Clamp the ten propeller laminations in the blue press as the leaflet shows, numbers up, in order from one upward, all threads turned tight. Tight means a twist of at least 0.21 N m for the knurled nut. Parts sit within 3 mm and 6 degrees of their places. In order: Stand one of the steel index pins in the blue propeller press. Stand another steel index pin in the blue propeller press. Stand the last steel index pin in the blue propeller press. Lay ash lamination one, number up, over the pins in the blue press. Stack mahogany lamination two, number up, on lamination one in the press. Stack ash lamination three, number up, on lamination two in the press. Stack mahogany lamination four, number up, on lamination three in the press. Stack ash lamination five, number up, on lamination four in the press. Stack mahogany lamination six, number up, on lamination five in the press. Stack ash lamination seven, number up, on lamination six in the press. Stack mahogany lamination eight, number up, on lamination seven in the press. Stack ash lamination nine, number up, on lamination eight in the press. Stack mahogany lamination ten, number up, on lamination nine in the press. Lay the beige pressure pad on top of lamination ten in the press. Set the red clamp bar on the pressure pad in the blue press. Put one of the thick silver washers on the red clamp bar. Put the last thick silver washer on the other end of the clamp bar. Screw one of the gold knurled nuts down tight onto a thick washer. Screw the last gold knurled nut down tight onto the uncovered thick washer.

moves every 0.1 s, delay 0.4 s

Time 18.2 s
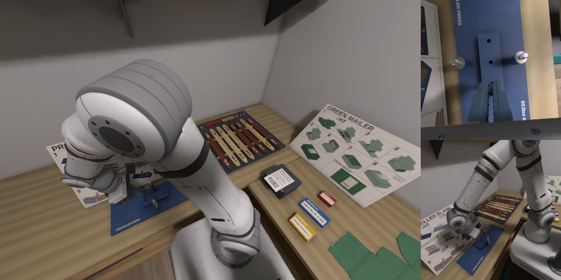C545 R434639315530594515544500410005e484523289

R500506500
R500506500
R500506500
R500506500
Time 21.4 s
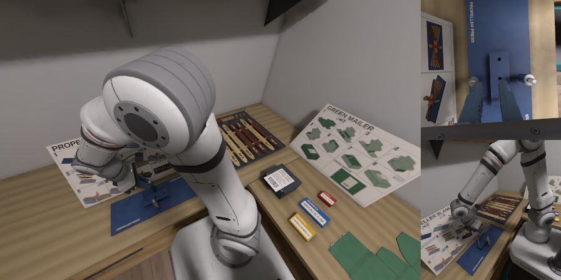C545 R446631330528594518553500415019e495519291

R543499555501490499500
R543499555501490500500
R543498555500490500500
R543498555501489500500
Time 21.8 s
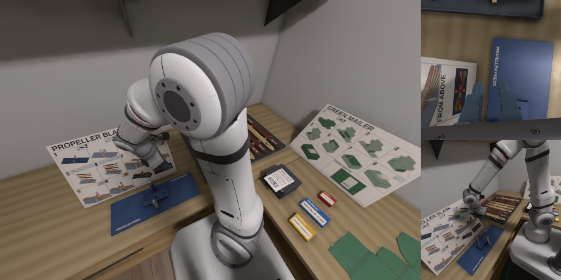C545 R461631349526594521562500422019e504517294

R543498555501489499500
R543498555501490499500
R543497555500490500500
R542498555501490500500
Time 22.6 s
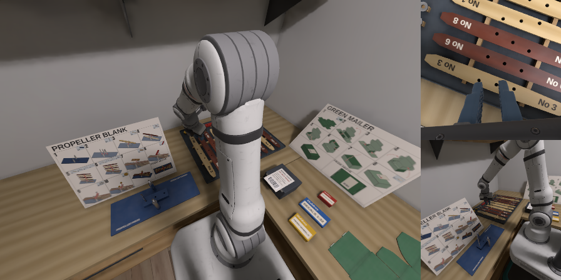C545 R496629392519594527582500442019e513518307

R542500555501490500500
R542500555501489500500
R543500556500489500500
R543500556501490499500
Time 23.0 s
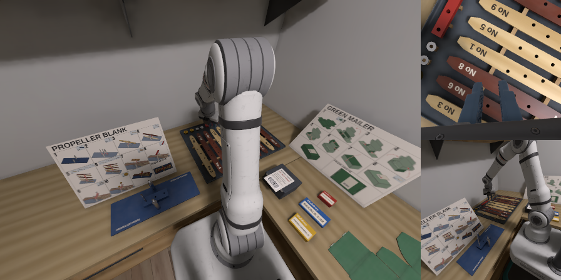C545 R513629414515594530589500454019e518522320

R542499555501490499500
R542498555501490500500
R543498555500490500500
R543499555501490500500
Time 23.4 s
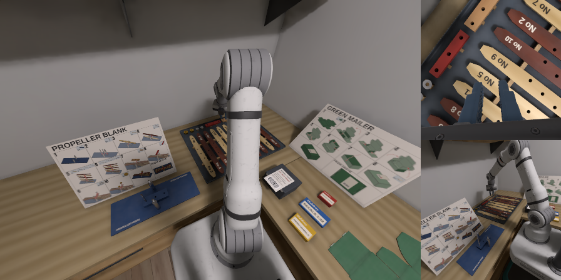C545 R530629436511594532594500467019e524530334

R542501554501490500500
R540505552501491500500
R536512546501492500500
R528518536501493500500
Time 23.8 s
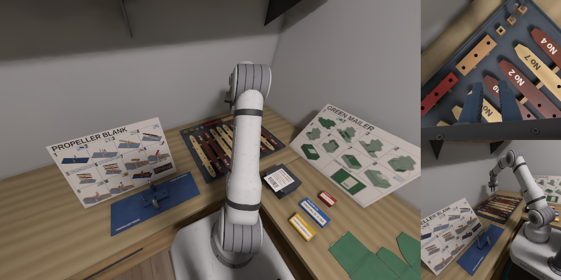C545 R547628457506594533598500481019e533544350

R516520521
R506517509
R501509502
hold
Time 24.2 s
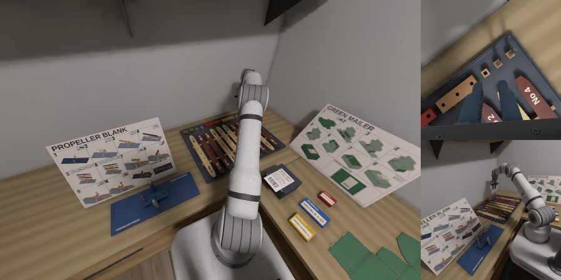C545 R562632475502594534600500492019e542565365

hold
hold
hold
R500506502
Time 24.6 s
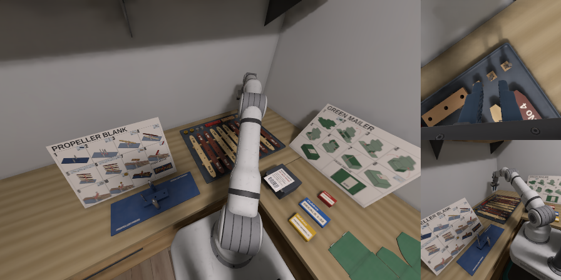C545 R564637478502594534600500493019e543570368

R500513505
R500518506
R500516506
R500514505
R500513505
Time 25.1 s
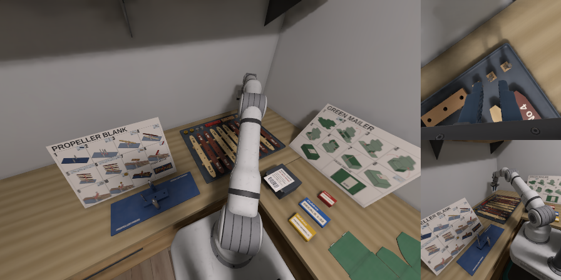C545 R564640479502594534600500493019e543572368

R500510504
R500504502
hold
hold
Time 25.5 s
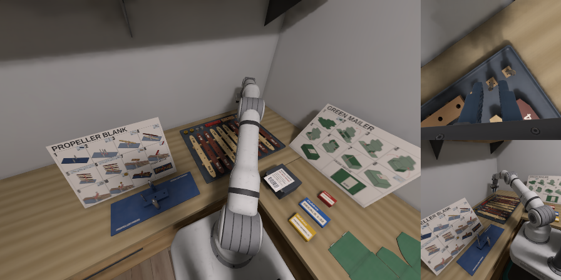C545 R564646481502594534600500493019e544577371

R500500500
R500500500500500500481
hold
hold
hold
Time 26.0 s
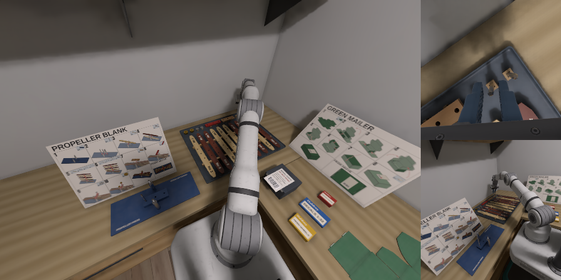C545 R564647482502594534600500493019e544578371

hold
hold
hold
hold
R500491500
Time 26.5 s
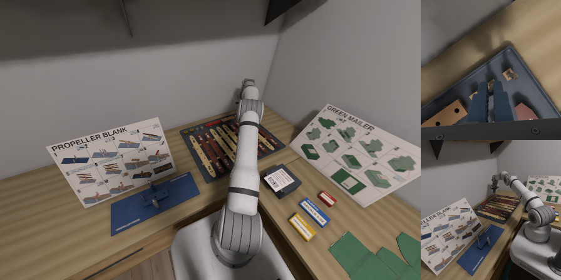C545 R564647482502594534600500493006e544578371

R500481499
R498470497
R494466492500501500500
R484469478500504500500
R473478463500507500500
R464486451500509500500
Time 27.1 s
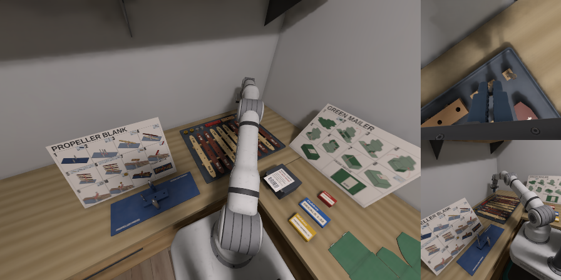C545 R564641481502594534600500493006e543576370

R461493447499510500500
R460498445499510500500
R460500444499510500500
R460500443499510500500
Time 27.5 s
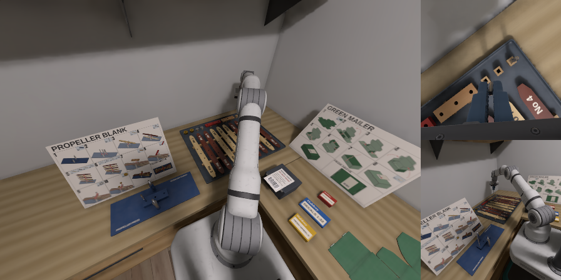C545 R556632471504594535599500487005e537554359

R460500444499510500500
R460500445499510500500
R460499445499510500500
R460499444499510500500
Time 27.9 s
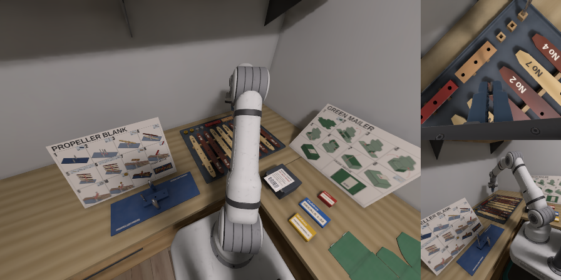C545 R540630450509594534596500473005e528536343

R460498444499511500500
R460498445499511500500
R459498445499510500500
R459498445499510500500
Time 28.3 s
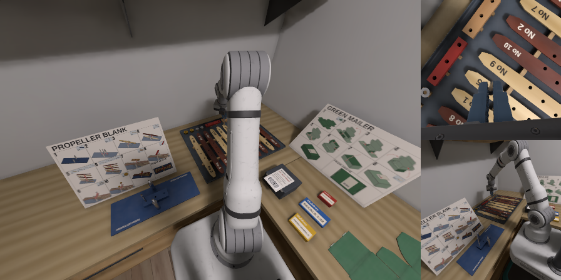C545 R524630428514594532592500460005e520526327

R459499445499510501500
R460500445499511501500
R460500445499511500500
R459500445499510500500
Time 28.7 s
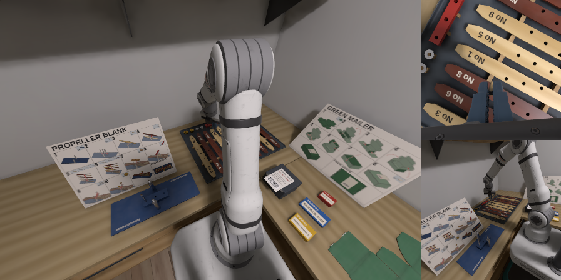C545 R507629405518594530585500447005e515520313

R459500445499510500500
R459501445499510500500
R459500444499511500500
R458500444499511500500
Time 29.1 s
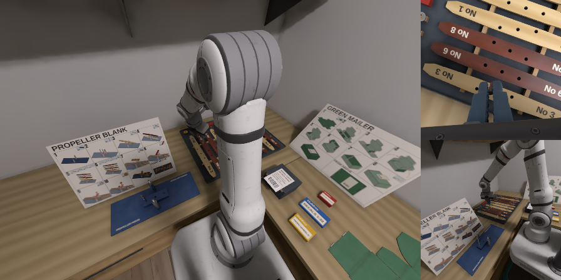C545 R489629381523594526575500434005e512517301

R458498445499510501500
R458498445499510501500
R458498445499510501500
R457500445499511500500
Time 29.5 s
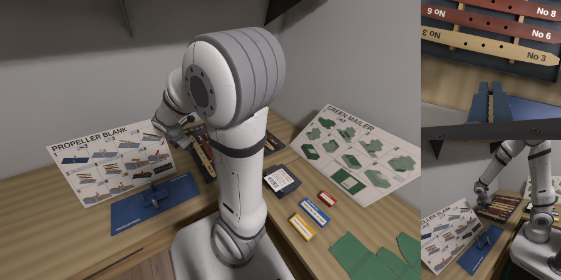C545 R475629361526594523567500425005e509516294

R458502446499510500500
R462509451499509500500
R468516459499508500500
R479521474
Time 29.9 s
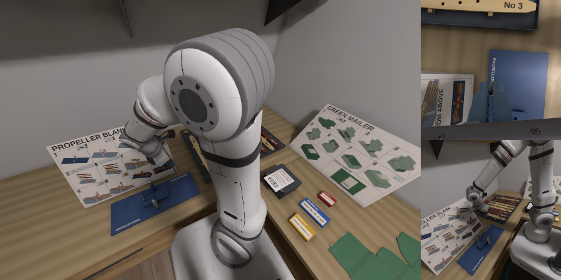C545 R458629339528594520556501417005e504516290

R489521488
R497513497499501501500
R499505499
hold
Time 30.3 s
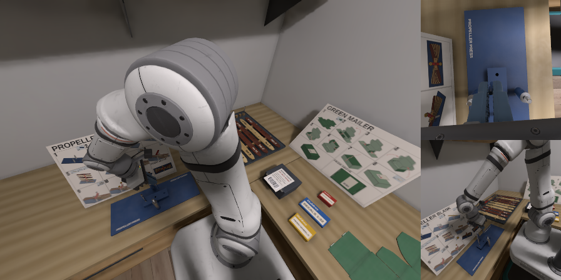C545 R444634320531594516545501411005e494519289

hold
hold
R500501500
R500503500
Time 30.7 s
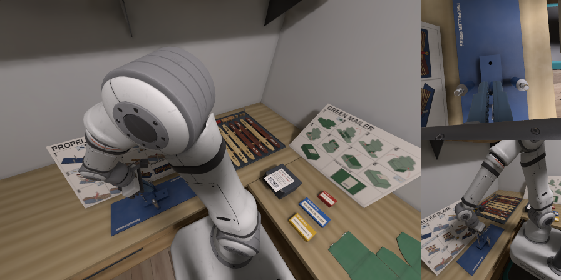C545 R443638319530594515544500410005e492520290

R500505500
R500506500
R500506500
R499506500
R499506500
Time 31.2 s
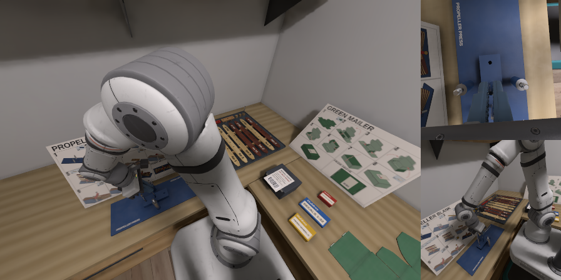C545 R443638319530594515544500410005e491520290

R500500500
hold
hold
hold
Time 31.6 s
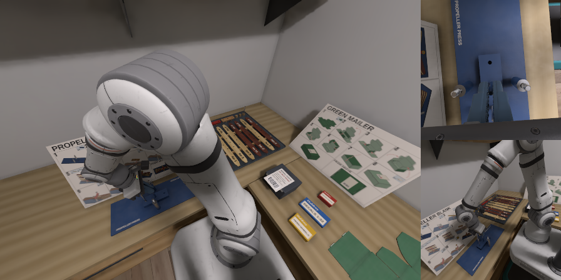C545 R443640319530594515544500410005e489521290

hold
hold
R499496500
R499493500
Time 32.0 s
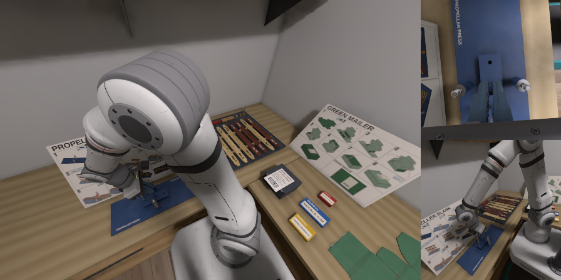C545 R443640319530594515544500410005e490521290

R500494500
hold
hold
hold
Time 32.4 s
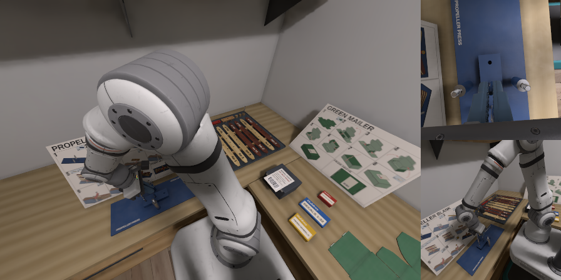C545 R443639319530594515544500410005e491520290

R500501501
R501503501
R501504501
R502505500
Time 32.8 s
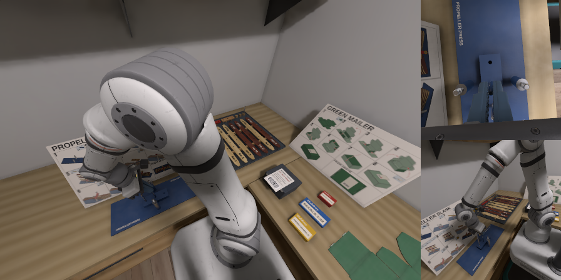C545 R443638319530594515544500410005e491520290

R501505500
R500506500
R500500500
hold
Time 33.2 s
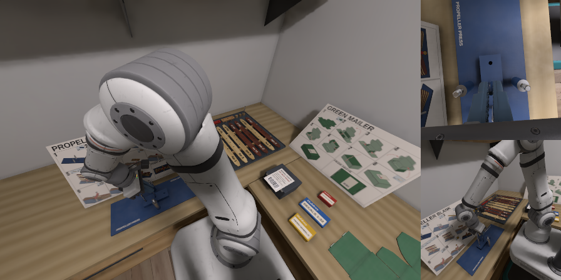C545 R443639320530594515544500410005e490520290

hold
hold
hold
hold
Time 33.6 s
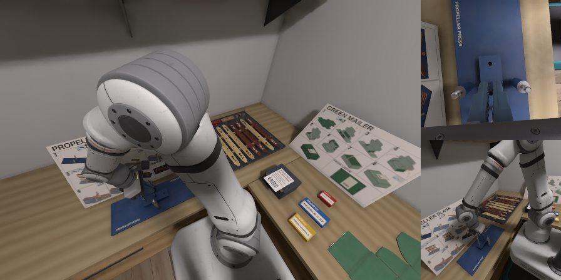C545 R444640320530594515544500410005e490521290

hold
R500501501
R500502501
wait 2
R500503500
R500503501
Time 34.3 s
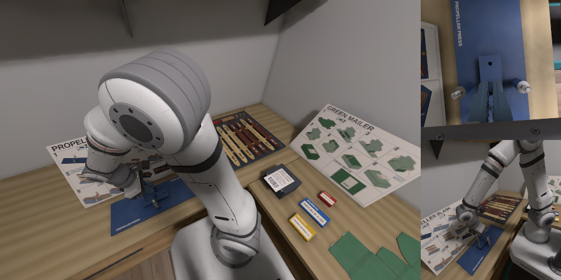C545 R444640320530594515544500410005e490521290

R500502501
R501502500
hold
R500503500
R499502500
R499502501
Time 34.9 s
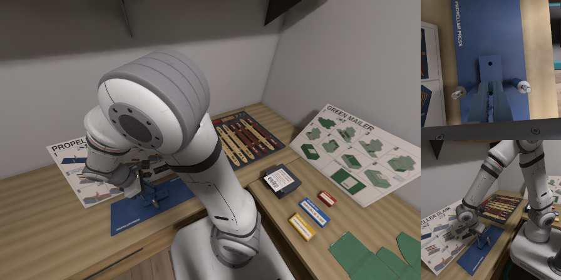C545 R444640320530594515544500410005e490521290

R499503502500500500500
R500503502
R501502502
R502502502
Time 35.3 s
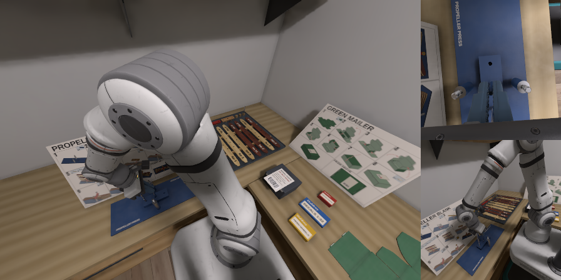C545 R443640320530594515544500410005e490521290

R502502501
R502503500
R502503499
R502502498
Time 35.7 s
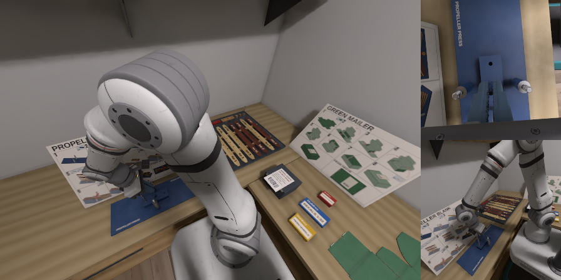C545 R444640320530594515544500410005e490521291

hold
R501503497
R500503498
R499503498
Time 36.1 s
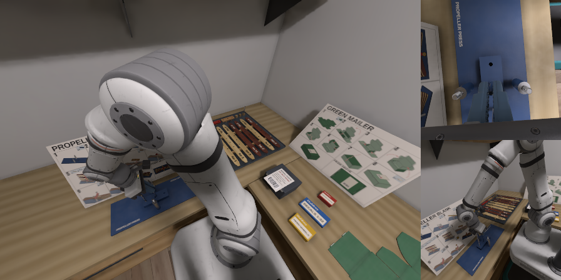C545 R444640320530594515544501410005e490520290

R499502499
R498502499
R498503500
R498503501
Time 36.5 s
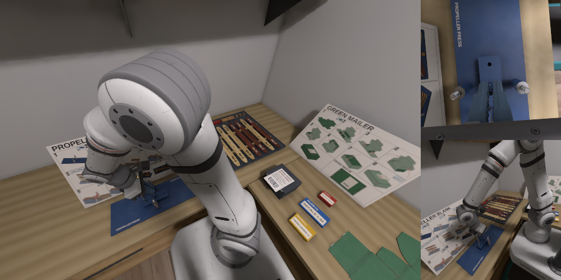C545 R444640319530594516544501410005e490521290

R498502502
R499502503
hold
R501503503
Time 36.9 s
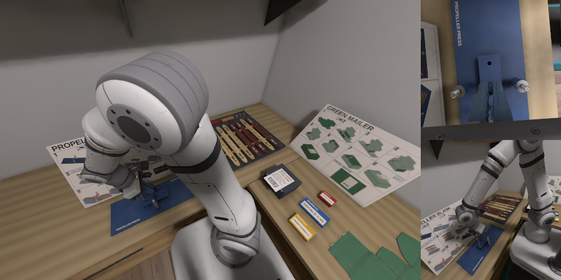C545 R443640319531594515544500410005e489521290

hold
R502503502
R503502502
R503502503
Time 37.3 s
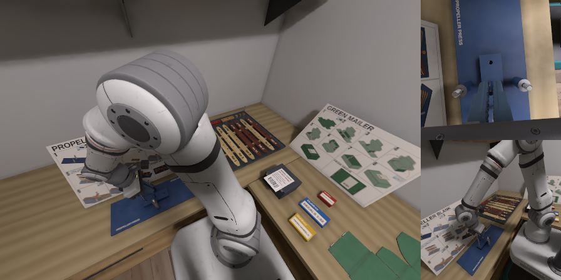C545 R443640320530594515544500410006e489521291

R503503502
R503503500
R502503499
R502502498
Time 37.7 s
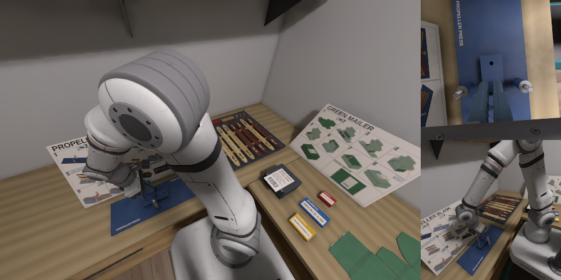C545 R443640321530594515544500410005e490521291

R503502498
hold
R503503498
hold
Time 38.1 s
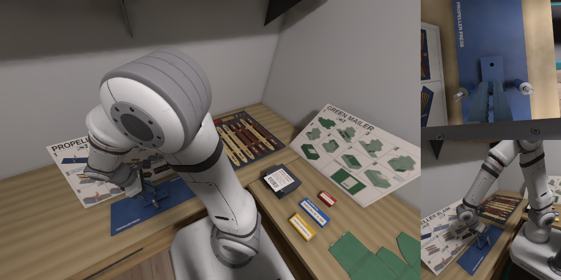C545 R444640320530594515544501410006e490520290

R501503498
R501503497
hold
hold
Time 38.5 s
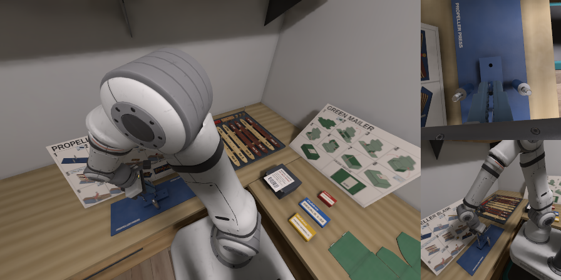C545 R444640320530594516544501410006e491520290

R500502498
R499503498
hold
R499503499
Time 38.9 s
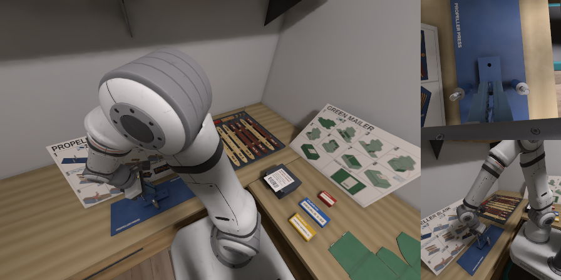C545 R444640319530594516544501410006e491520290

R498502500
R497503500
R497502500
R497503500
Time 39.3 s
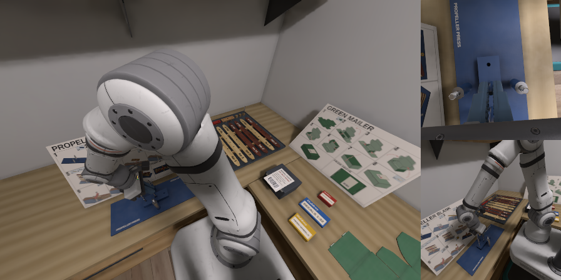C545 R444640319531594516544501410006e490521290

R498502501
R499502502
R499503502
R499502502
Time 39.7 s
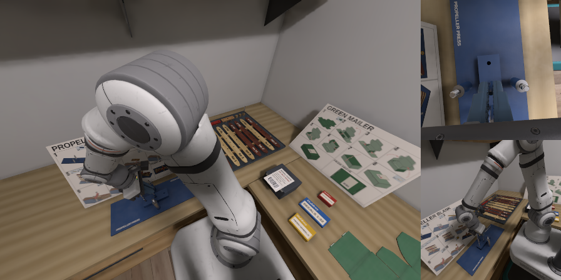C545 R443640319531594515544500410006e489521290

R500502503
R500503503
R501503503
R502503502
